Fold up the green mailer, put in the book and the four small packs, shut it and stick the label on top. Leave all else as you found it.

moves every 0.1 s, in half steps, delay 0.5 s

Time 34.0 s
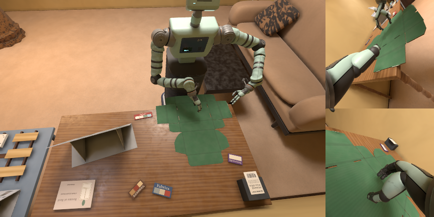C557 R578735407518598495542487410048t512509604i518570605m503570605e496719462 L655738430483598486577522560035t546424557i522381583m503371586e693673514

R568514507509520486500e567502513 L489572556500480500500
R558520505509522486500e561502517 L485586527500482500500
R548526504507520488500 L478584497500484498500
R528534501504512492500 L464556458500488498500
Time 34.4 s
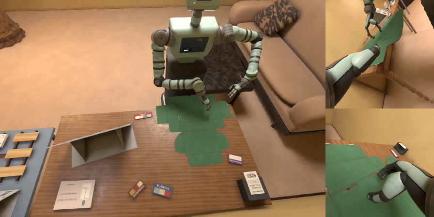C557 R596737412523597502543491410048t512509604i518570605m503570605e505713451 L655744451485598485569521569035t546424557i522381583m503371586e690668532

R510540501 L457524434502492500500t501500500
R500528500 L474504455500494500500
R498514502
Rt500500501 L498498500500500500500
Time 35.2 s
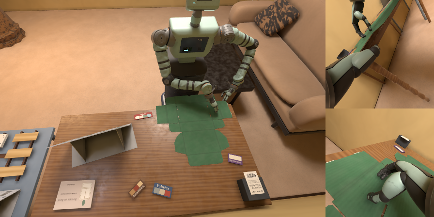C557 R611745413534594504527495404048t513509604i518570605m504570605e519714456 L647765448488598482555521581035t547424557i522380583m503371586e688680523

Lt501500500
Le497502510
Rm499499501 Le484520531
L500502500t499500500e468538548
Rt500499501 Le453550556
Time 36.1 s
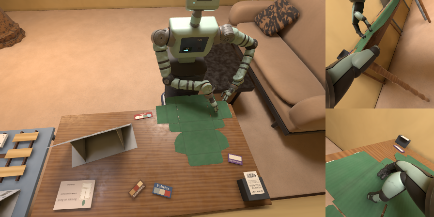C557 R611745413534594504526495404048t512509605i518570605m504570605e519714456 L646764448488598482555521581035t546424557i522380582m503371586e685685529

Rt501502500i500497500m500498500 Le411562520
Rt501509499i500493499m500497499 L502502500t499500500e414556508
Rt501510499i500493499m500496499 Le448532501
Rt500508499i500497500m500497499
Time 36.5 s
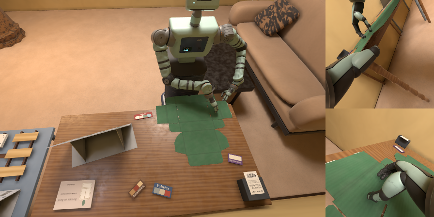C557 R611745413534594504526494404048t512509605i518570605m503570606e519714456 L646764448488598482555522580036t546424557i522380582m503371586e669700539

Rt500505500i500502501m500499500 Lt501500500i500499499
Rt500503500m500501500 Lt501500500
Rt500502500i500503500
Rt500501500 L498488496i500501500
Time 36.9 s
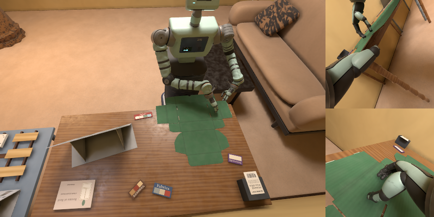C557 R611745413534594504526494404044t513510605i518565605m504569605e519714456 L647764448488598482555522581036t546424557i522380582m503371586e652711541

Ri500502500m500502501 L496464494500502500500t499500500i500501500
R500514500t500501500 L499448486500508500500
Rt500500501 L503446476500516500500m501499498
Ri500501500 L504450468500522500500t501500500m500495493e554482461
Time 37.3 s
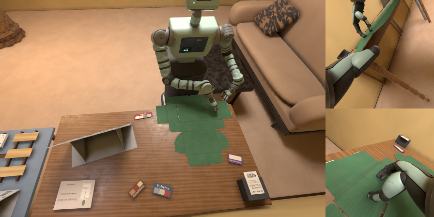C557 R611745413534594504526495404043t513511604i518566606m504567605e519714456 L647764448488598482555521581036t547424557i522379581m503371586e652711541

L500456460500526502500t501500500i499498499m501494491e553484445
Rt499498500 L494464454500530502500m500497495e551486435
L488470451500530500500t499500500i497497497m500502501
L482472453500530500500i498497496m500505505
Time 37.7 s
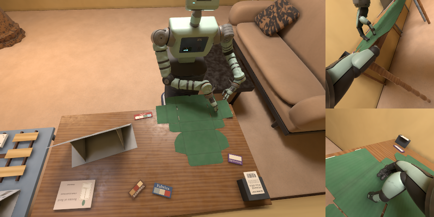C557 R611745413534594504526495404044t513511604i518568606m504567605e519714456 L647755446488598483559521578035t546424557i522380581m504371586e660708539

R498514500500500500500 L476476455500532502500i499496494m500506508
L466484456500530502500i502494492m500505507
L456492458500528500500t501500500i504495492m500500502
R498514502 L477500485i506495492m500498498
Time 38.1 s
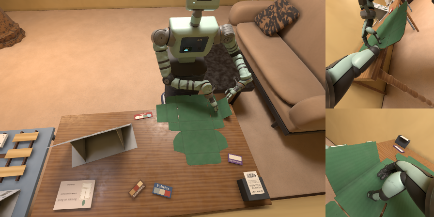C557 R611745413534594504526494404044t514512604i518569606m504568605e519714456 L646746437484598486574521564036t547424557i522380582m504368582e670705526

L523508529500496500500i506497494m500496495
L549514563498484500500i501503503m501494492
L548518577498482500500i498508511m500497497e493490594
L542520582500482500500i495508511m501500500e485488593
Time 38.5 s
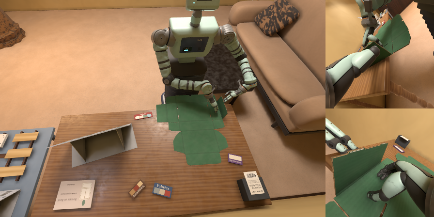C557 R611745413534594504526494404044t514511604i518569606m504568605e519714456 L640742427481598490587521545035t545424557i521378580m504374589e674704509

L540520582502484500500i494506509m500502503e481484591
L529516564502488500500i498502502m500502502
L512510531i501498498
Li503496495
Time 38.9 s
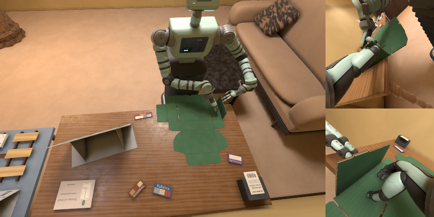C557 R611745413534594504526494404044t515512604i518569606m504568605e519714456 L647744437482598488584522549037t547424557i524378579m504369583e674703522

L500502498500500498500t499500500i502495494
hold
L498502500
R496490500e495492484 L492484502t512511510i497529518m500542520
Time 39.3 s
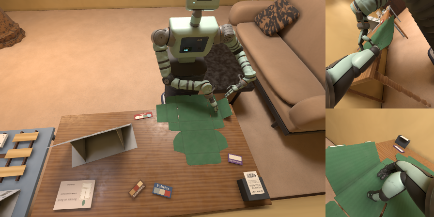C557 R611745413534594504526494404044t515512604i518569606m504569605e519714456 L653746449482598487579522557033t547424557i520384587m504371586e670701536

R492452500500500502500e494482470 L484452501t514529526i496537522m500542519
R472434493500500506500t499498500i500501500m500501500e489486475 L468442496502500498500t501552541i496527517m500534513
R439452481499502514500e475494485 L445456487504498494500t467570539i498508505m500508502
R415472474497502520500e465500488 L427472478504498494500t452561523
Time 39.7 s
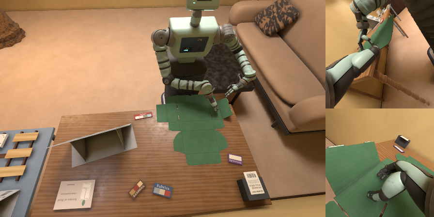C557 R611745413534594504526494404044t515511604i518569606m504568605e519714456 L653746449483598487580521557034t546424557i522381584m504371586e670701536

R407482469497502524500e457494480 L421480472504498494500t461539506
R407488469499502524500e455490476 L419484470506498494500t484519498
R410488467499502524500e457492484 L419486472506498492500t494507498
R409488469497500522500e455492488 L419486472504498492500
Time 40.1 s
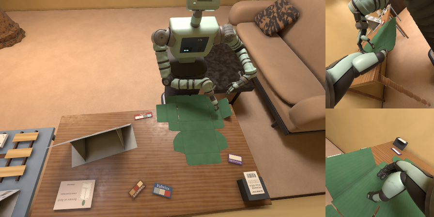C557 R607735411530595503526495404047t513510604i518569606m504570605e515712451 L648737448485598489580519557034t558459589i518412604m504412605e674697536

R407490469497496518500 L417484472504498494500
R405496469495492512500 L417484472504498494500e484528413
R403504469492488506500 L419486472504498494500e475528409
R403508469490482499500 L417490472504498496500e466528412
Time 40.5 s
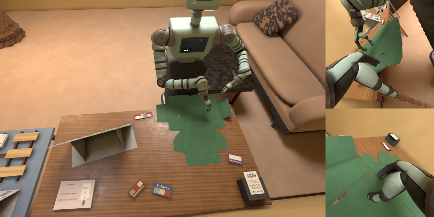C557 R584731403512599501525498403048t513509604i518569606m504570605e504711447 L629732441492599494579510560080t515510604i518412605m504410606e676700524

R405512469490478496500 L417496474500498500500
R407514469490476494500 L419502474496498504500
R407514469490476494500 L419508476494500508500
R405514469488476491500 L419512476494500510500e436534469
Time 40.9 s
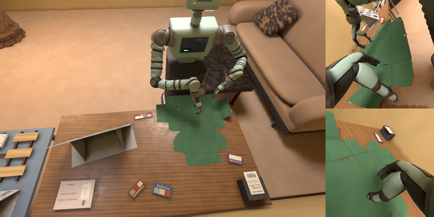C557 R566729397503600498529497404048t513509604i518569606m504570605e487708446 L613729436497600497579505561080t513510603i518412605m504410605e672706505

R407514469490476492500 L421514476491500512500
R407512469490476492500 L421516476489500511500
R409514469488476491500 L423516476489500511500
R413512472488478493500 L427518478489500511500
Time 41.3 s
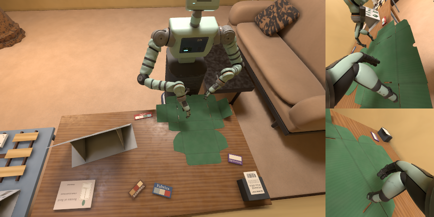C557 R545732390507599491545488412048t513509604i518569606m504570605e464701451 L595728429496600497578505562080t513510603i518412605m504410605e661713492

R419512474490480494500 L435520481491500512500
R419512472492480494500e476452495 L445526483494500510500
R414510468490480495500e495510516 L455544486494500508500
R421508470488480493500e509544522 L467554488494500506500
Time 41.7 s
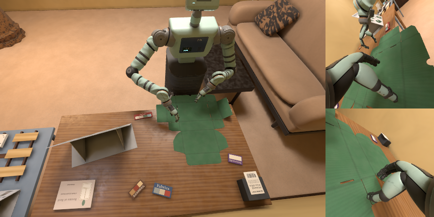C557 R522735381517597484561477424048t513509604i518569606m504570605e448688456 L574731422488599490577516562080t513510603i518412605m504410605e646719488

R457506486492486494500e509530512 L484536495
R490504499
hold
R504500502 L504502502
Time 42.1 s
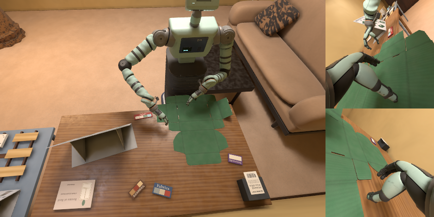C557 R505737375522596481570471435048t513509604i518569606m504570605e442681457 L562736418482597486576523561080t513510603i518412605m504410605e637722487

hold
hold
hold
R504500502
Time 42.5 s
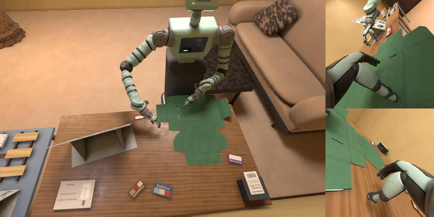C557 R497738372527594479574466442048t513509604i518569606m504570605e444685459 L558742417480597483576526560080t513510603i518412605m504410605e635723488

hold
hold
Rt502502500i500503500m500502500
Rt515514500i500508501m500515500
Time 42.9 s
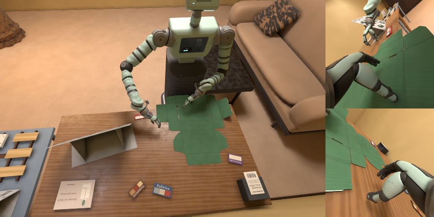C557 R497738372527594479574466442048t513509604i518569606m504570605e444685459 L558742417480597483576526560080t513510603i518412605m504410605e635723488

Rt517523499i501519498m500522499
Rt515533491i502521495m500522497
Rt509537481i502520494m500522495
Rt504535476i502518492m500521492
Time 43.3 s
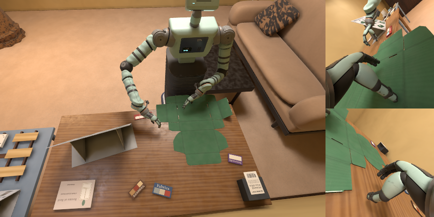C557 R497737372527594479574466442049t514510604i518571606m504571605e444685459 L558742417480597483576526560080t513510603i518412605m504410605e635723488

Rt499528475i502516491m500520491
Rt498517483i501509494m500516492
Rt500508489i501508494m500511494
Rt506504492i501508494m500508495
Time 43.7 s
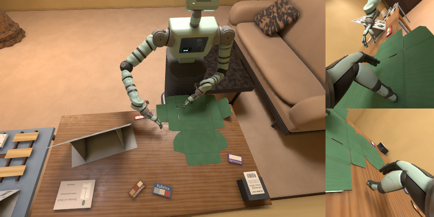C557 R497737372527594479574466442040t531541598i519593602m504596603e444685459 L558742417480597483576526560080t513510603i518412605m504410605e635723488

Rt510504492i501508494m500507496
Rt509504491i501507493m500506495
Rt506504491i501507493m500506495
R502504500t504503492i501507493
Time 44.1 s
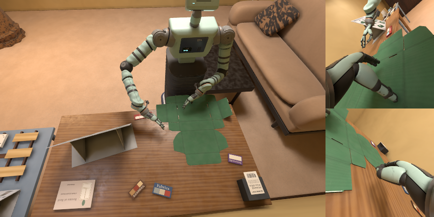C557 R497737372527594479574466442030t533569573i521605596m504618594e444685459 L558742417480597483576526560080t513510603i518412605m504410605e635723488

R502522494t503503494i501507493 L502506502
R503540488i501506493 L502512502
R505546486 L502514500
R507548486i500502497 L502514500
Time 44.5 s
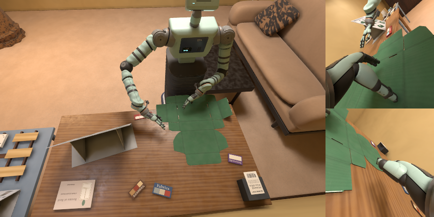C557 R497737372527594479574466442033t543574563i522613590m503626588e444685459 L558742417480597483576526560080t513510603i518412605m504410605e635723488

R509548486 L502516502
R515544485500498502500i500503496 L502518502t499500500
R545530480500490502500
R579512476500482500500 L502508500
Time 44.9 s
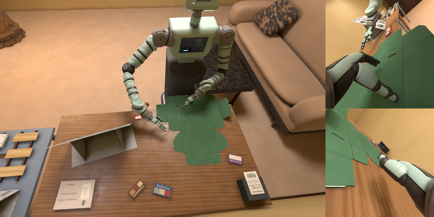C557 R498746369527594479574465442035t546576557i522619584m503629586e449690457 L558743417480597484576526560080t513511603i518412605m504410605e635723488

R595504483500480500500
R596500493498480502500
R596498497498482502500e546494462
R592498497500482500500e548492462 L502506502500500500500m499501500
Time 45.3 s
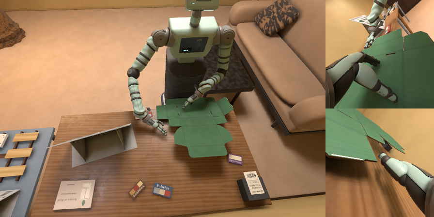C557 R506754365529594481577466446035t546576557i522619583m503629586e458697452 L558745417481597484576525560080t512511603i518412605m504410605e635723489

R556492503500486500500e525492477 L500508500508500490500
R517486511500492500500 L496510496517500479500t501500500e482490453
R497482512500496500500 L494512496521500475500e487482437
R495478512500494500500 L496514498521500475500e493478436
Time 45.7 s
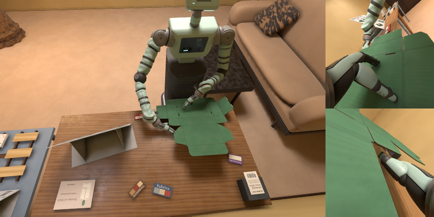C557 R527754363531594485584466459035t546576557i522619583m503629586e470698443 L558745417481597484576525560080t513511603i518412605m504410605e635723489

R495460518500486500500t501498498 L500520498e498484460
R493444524500478500500t507496496 L504524500506500494500e503496488
R493440528502472500500t511495494 L504528500504500496500m501500503
R492444532504470504500t511495494 Lm500500504
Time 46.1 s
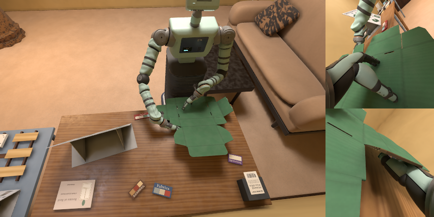C557 R531751365531594487587466464035t544577558i522619583m503629586e472696441 L558745417494600495578508562080t513510603i518412605m503410603e632721481

R492452540502472506500t509495494i502505493 L504528498m500498504
R491460550502472506500t503497498i503506492m501501499 Lm500497504
R493470558502476508500t499498500i505506492
R493480564502482508500t498498503i507506492 Lm500496503
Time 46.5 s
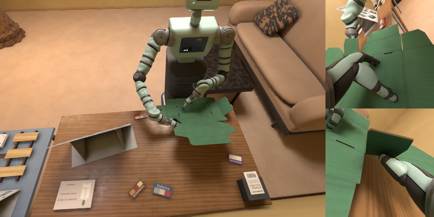C557 R530741370532594492592467477037t546574555i522619583m503628586e466692440 L557744417495600494578508562080t513511603i518412605m503413603e634720477

R495492568502484508500i509505492 Lm500495503
R495502556502488508500t500498501i510505492m499499501 Lm500494503
R498504502502496502500i511504492
R507506448500502496500t500500499i517504492 Lm498492501
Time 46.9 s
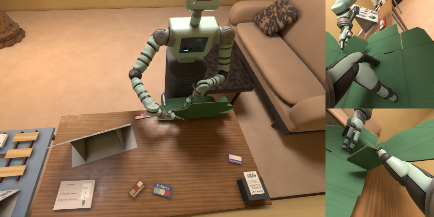C557 R527733381526596498596474495042t552569551i520619584m504629585e458686442 L557744417494600494578508562080t513510603i518412605m504413604e634720478

R510514422498510494500i517503492 Lm497492500
R510524418496516494500i513503491e550508466 Lm497492499
R510540428496522494500i502502495e549514474 Lt499499500m496496499
R507556442496526494500i489503497 Lt498498501
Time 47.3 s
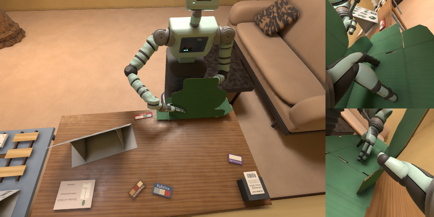C557 R526731389522598501598478500046t551567553i520623578m504629586e454684444 L557744417494600494578508562080t513510603i518412605m506414607e634720478

R494564460496528494500i486499504 Lm497500500
R477564475496526496500i490496507 Lt498498501m498501500
R448550491496520498500i496496506 Lm498503500
R424536506498514500500 Lt499497501
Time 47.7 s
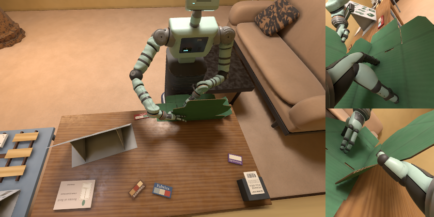C557 R529736372527596498596473488046t551568552i536625572m503628586e465687437 L557746416497600497578504562080t514512603i518412605m504406606e633719477

R415528510498510502500 Lm498505500
R421524510498508502500 Lm498505500
R454514506 Lm499506500
R486506501 Lt499496501m499507500
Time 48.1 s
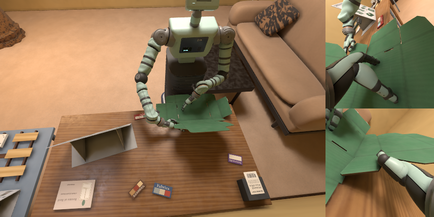C557 R521749366530595491590469471044t551568552i522621581m503628586e469693440 L557746417497600498578503562080t513512603i518412605m503405605e633719477

R500504500i500501498 Lm500507501
Lm500507501
Lt498495501
Li500498499m501507502
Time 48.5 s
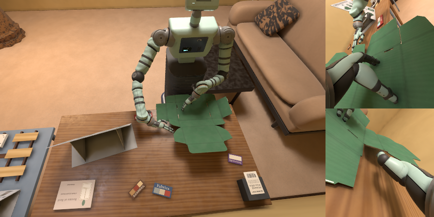C557 R507752367529595489589469467044t551568552i522621582m503628586e464695444 L557746417498600498578503562080t513512603i518412605m502407604e633719476

hold
Ri501502497 Lt498494502
Lm501507502
Li500498499m502508502
Lt498494501
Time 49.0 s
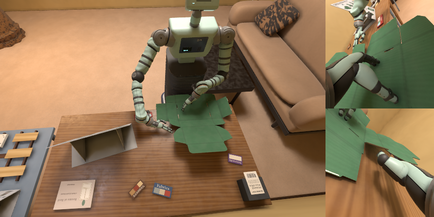C557 R507753367529595489589469467043t551568552i522620583m503628586e464695444 L557746416498600498578503562080t513512602i518413605m502409604e633719476

R497510512500500498500i500502497 Lt498494501m502508502
R489524525498500494500
R490512534498498498500e473502527 Lt498493501m501508502
R500482538502494504500e453482526 Lm501509502
R508460538503490510500e449466517 Lt498493502
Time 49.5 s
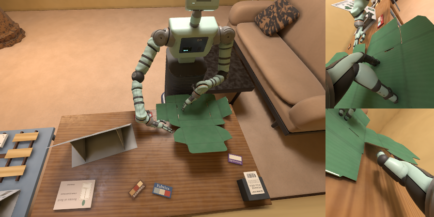C557 R507753368529595489589469467043t551568552i523619583m503628586e464695444 L557746416498600498578503563080t513511603i518414605m503409605e633719476

R516450539505484516500 Lt498493501
R526450535505480514500
R538456532504478508500 Lt498492501m502509502
R551466527502480504500i501506492 Lt498494501
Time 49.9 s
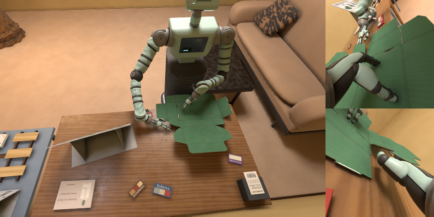C557 R506753374530595490590468469043t551568552i522619583m503628586e458695450 L558746416498600498578503563080t513510603i518414605m503409605e633719476

R561478517502482502500i502506492 Lt498496500
R568496507502486500500i502506492m501501499 Lt498497500
R568512497i501500500m503502498
R563528489i499497503m504503496 Lm501508501
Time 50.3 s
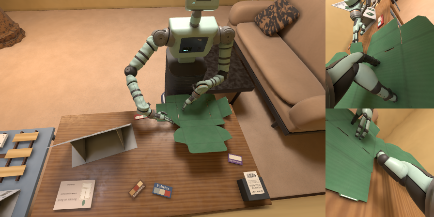C557 R512741383521598496596479483043t551568552i522619583m503628586e451687450 L558746416498600498578503563080t513509603i518414605m504410605e633719476

R553540485i499496505m504503496 Lt499497500
R514516493m502502497
R462474508m499500500
R429454520498504500500m495497504
